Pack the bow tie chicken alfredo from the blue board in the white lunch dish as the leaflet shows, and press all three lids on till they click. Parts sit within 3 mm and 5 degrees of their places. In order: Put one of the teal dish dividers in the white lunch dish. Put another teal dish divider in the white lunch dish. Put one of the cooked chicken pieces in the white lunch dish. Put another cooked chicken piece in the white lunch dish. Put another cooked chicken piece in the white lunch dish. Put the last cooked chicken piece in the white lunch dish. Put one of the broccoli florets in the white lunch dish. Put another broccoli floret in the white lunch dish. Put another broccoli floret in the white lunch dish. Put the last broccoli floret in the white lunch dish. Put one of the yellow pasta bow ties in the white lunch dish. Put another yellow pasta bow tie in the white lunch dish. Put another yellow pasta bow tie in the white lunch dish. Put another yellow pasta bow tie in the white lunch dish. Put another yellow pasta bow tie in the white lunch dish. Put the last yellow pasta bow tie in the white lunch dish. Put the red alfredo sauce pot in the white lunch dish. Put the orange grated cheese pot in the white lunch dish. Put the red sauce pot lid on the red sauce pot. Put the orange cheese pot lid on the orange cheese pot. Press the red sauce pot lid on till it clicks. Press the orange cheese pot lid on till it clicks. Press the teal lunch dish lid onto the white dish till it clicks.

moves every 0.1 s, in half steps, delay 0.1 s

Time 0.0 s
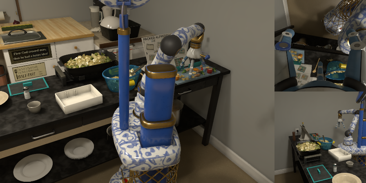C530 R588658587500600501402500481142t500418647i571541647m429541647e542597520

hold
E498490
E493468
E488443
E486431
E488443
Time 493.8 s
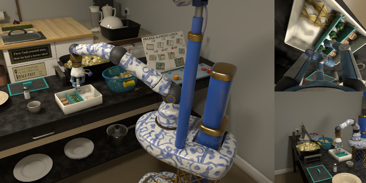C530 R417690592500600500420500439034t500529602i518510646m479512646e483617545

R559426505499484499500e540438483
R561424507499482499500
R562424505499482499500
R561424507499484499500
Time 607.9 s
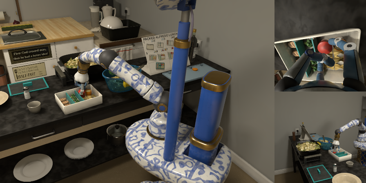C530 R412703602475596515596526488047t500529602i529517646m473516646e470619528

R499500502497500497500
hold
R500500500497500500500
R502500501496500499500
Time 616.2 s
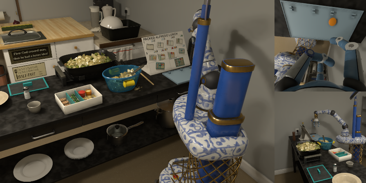C530 R623661698500600500600500507054t500529602i533519646m468519647e601599619

hold
hold
hold
hold
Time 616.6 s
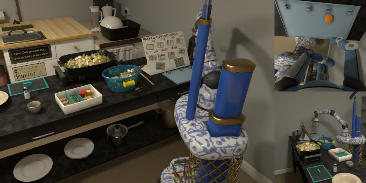C530 R625661698500600500600500506054t500529602i533519646m468519647e603599619

R503514508500476502500
R504530516500452502500
R507538519499438504500
R505536519499430504500
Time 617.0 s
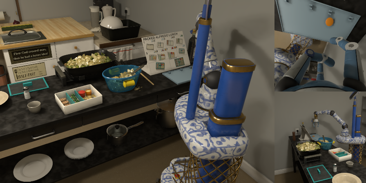C530 R625666701498600499594502534054t500529602i533519646m468519647e605601622

R505534518499428504500
R505534518499426504500
R504532516499428504500
R504530516496428503500
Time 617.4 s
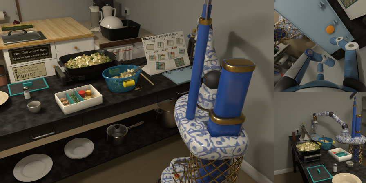C530 R626674704497600496563505578054t500529602i533519646m468519647e609606627

R504526516496428503500
R504528516496428503500
R504528514498428502500
R504528514498426502500
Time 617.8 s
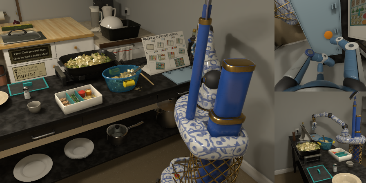C530 R627680707499600493514507599054t500529602i533519646m468519647e613612632

R502528514496426501500
R504526516496428499500
R502528516498428498500
R502530514498426500500
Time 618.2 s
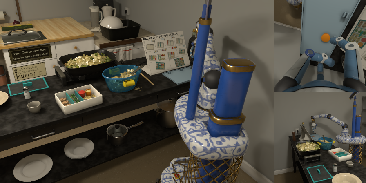C530 R628686710504599491462510592053t500529602i533519646m468519647e614617636

R504528514498428498500
R504530514498428498500
R502530516498428498500
R502532516497426496500
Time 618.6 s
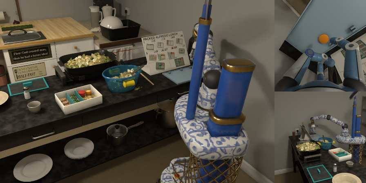C530 R629692713510599492420513559054t500529602i533519646m468519647e615621638

R503536518499428496500
R503536518500432498500e493508505
R504532516500444498500e495508505
R504524512500462498500
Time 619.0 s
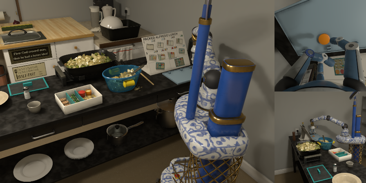C530 R630700717515599497402515515054t500529602i533519646m468519647e614623639

R503512506502480498500
hold
hold
hold
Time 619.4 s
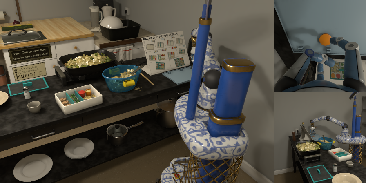C530 R630701718516599499402516507054t500529602i533519646m468519647e614623639

hold
R500500500
hold
R502500502
hold
R502500500
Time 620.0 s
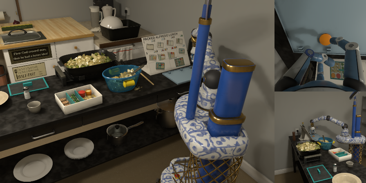C530 R630701718516599499402516507054t500529602i533519646m468519647e614624639

hold
hold
R504524489
R509546480
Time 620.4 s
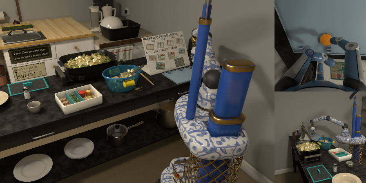C530 R630702718516599499402516507054t500529602i533519646m468519647e614623639

R508544483
R503528491
R499518496
R500514498
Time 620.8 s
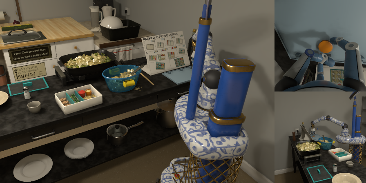C530 R632710715516599499402516507054t500529602i533519646m468519647e614623639

R500508500
R500504500498500500500
Ri499500501m498500501
hold
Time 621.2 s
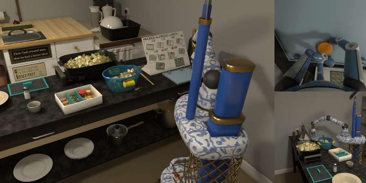C530 R632711715516599499401516507053t500529602i533519646m468519646e614623639

Rm498500501
hold
R502504500500500500500m499500501
Ri501500500
hold
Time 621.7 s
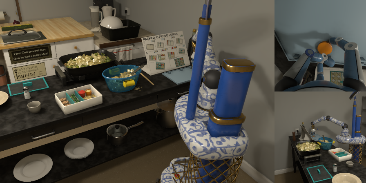C530 R632711715515599499401515507053t500529602i532519647m468519646e615623639

hold
R500502500
R500500500
Rm499500500
Rm499501500
Rm498501500
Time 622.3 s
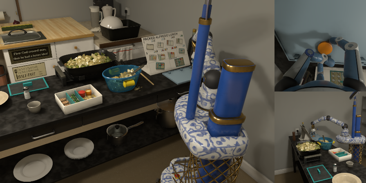C530 R632711715515599499401515507053t500529602i533519647m468519646e615623639

hold
Rm497501500
hold
Rm497501501
Rm498501501
Rm500500501
Rm501500501
Rm502500501
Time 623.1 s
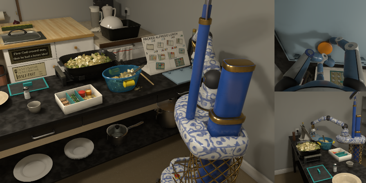C530 R631711715515599499401516507054t500529602i533519647m467519647e615623639

Rm502500501
Rm503500500
Rm503500499
Ri497498500m500501499
Ri495497500m506497499
hold
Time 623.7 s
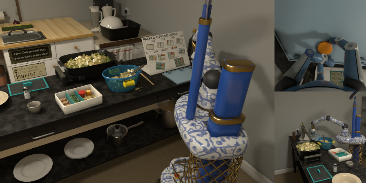C530 R632711715515599499401516507050t500529602i531517647m469518646e615623639

Ri497499500m504497500
Ri497499500m504497500
Ri495499499m504497500
Ri494499499
